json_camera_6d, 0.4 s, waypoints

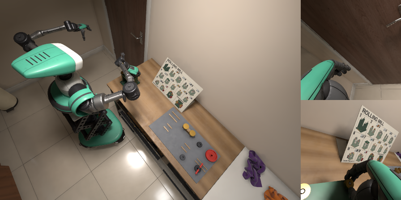R -142 -225 1274, -5 44 90, 100 -2 6, 12, tips 8 44 119, 29 69 126, 10 74 129, -10 43 56, -22 42 51. L -591 -614 1322, -1 28 96, -35 90 -27, 96, tips 15 12 123, 21 -106 124, 4 -106 125, -13 -107 122, -28 -104 102. Base. Camera 1187, 7 -46 -88
{"right": {"position": [-0.142, -0.225, 1.274], "rotation": [-0.043, -0.898, 0.439, 0.998, -0.018, 0.060], "gripper": 0.012, "thumb": [0.008, 0.044, 0.119], "index": [0.029, 0.069, 0.126], "middle": [0.010, 0.074, 0.129], "ring": [-0.010, 0.043, 0.056], "little": [-0.022, 0.042, 0.051]}, "left": {"position": [-0.591, -0.614, 1.322], "rotation": [0.936, 0.342, -0.089, -0.353, 0.897, -0.265], "gripper": 0.096, "thumb": [0.015, 0.012, 0.123], "index": [0.021, -0.106, 0.124], "middle": [0.004, -0.106, 0.125], "ring": [-0.013, -0.107, 0.122], "little": [-0.028, -0.104, 0.102]}, "base": [0.000, 0.000, 0.000]}

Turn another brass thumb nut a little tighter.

{"right": {"position": [-0.153, -0.218, 1.271], "rotation": [0.069, -0.884, 0.463, 0.996, 0.090, 0.024], "gripper": 0.000, "thumb": [0.018, 0.059, 0.112], "index": [0.021, 0.047, 0.119], "middle": [0.006, 0.046, 0.118], "ring": [-0.011, 0.044, 0.055], "little": [-0.021, 0.041, 0.052]}, "left": {"position": [-0.594, -0.612, 1.319], "rotation": [0.936, 0.341, -0.091, -0.353, 0.898, -0.262], "gripper": 0.096, "thumb": [0.015, 0.012, 0.123], "index": [0.021, -0.106, 0.124], "middle": [0.004, -0.106, 0.125], "ring": [-0.013, -0.107, 0.122], "little": [-0.028, -0.104, 0.102]}, "base": [0.000, 0.000, 0.000]}
